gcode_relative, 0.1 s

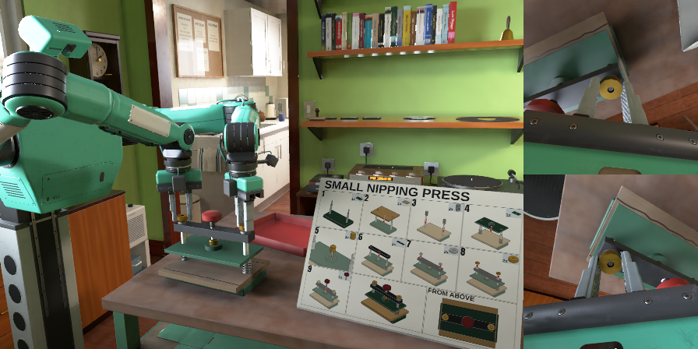R 462 53 157, 1 0 -100, 78 63 0, 27. L 651 59 159, 0 0 -100, 86 -51 0, 29. Base. Camera 1169 -758 483, -49 85 -21, 87 49 -3

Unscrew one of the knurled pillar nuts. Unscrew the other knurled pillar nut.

T1 G91 G1 X-0.4 Y0.4 Z0.1 A0.0 B-0.2 C1.3 S24.0
T2 G91 G1 X0.0 Y0.0 Z0.0 A0.0 B0.0 C1.2 S23.0
